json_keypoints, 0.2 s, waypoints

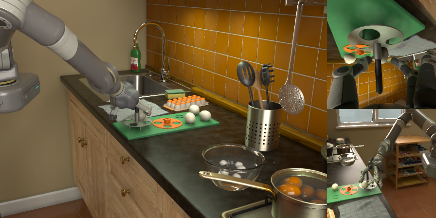R 544 134 77, 41 68 -61, -81 58 11, 52, tips 0 -38 176, 30 117 164, 0 37 178, -30 120 161. Base. Camera 584 -1237 514, 4 95 -30, 100 -4 1
{"arm": {"points": [494.8, 52.2, 149.9, 572.7, 112.8, 72.7, 514.8, 154.6, 80.5], "thumb": [0.0, -38.4, 175.8], "index": [30.3, 116.6, 164.0], "middle": [0.0, 36.7, 177.9], "ring": [-30.3, 120.0, 160.8]}, "base": [0.0, 0.0, 0.000]}

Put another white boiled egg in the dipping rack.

{"arm": {"points": [512.9, 51.1, 176.5, 582.5, 111.0, 91.4, 532.5, 157.5, 113.5], "index": [30.3, 124.8, 156.6], "middle": [0.0, 37.1, 177.9], "ring": [-30.3, 123.8, 157.5]}, "base": [0.2, 0.0, 0.000]}
